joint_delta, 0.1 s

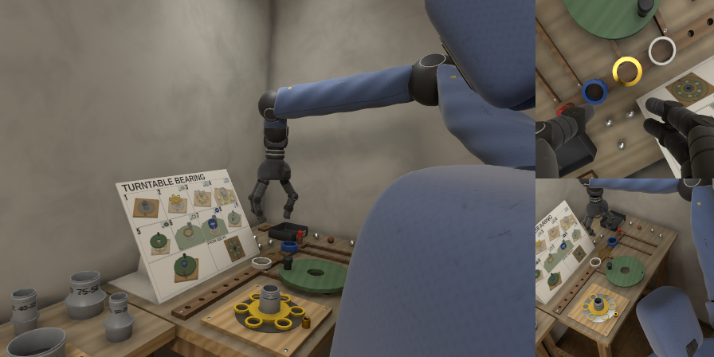R joints 124 10 -124 74 -75 41 54, 891 -32 138, -2 1 -100, -9 100 1, 66, tips 0 -52 177, 15 37 178, -15 37 178. Torso joints 490. Base. Camera -158 345 417, 94 -32 -15, -32 -95 4

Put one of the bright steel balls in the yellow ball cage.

R473444460372488534477480t500512500i500491500m500491500 B500500500
